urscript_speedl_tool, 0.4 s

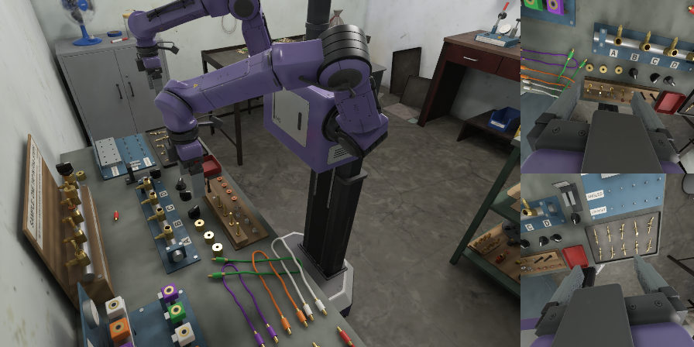R -371 434 1056, 0 100 0, -48 0 88, 94. L -175 485 608, 0 100 0, -49 0 87, 94. Base. Camera 1548, -1 61 79, 100 1 0

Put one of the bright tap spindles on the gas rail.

speedl(in_tool([-0.001, -0.016, 0.027, 0.00, -0.09, 0.00]), a=5) # right
rq_move(0) # right
speedl(in_tool([0.000, 0.000, 0.000, 0.00, 0.00, 0.00]), a=5) # left
rq_move(0) # left
set_base([0.000, 0.000, 0.000])
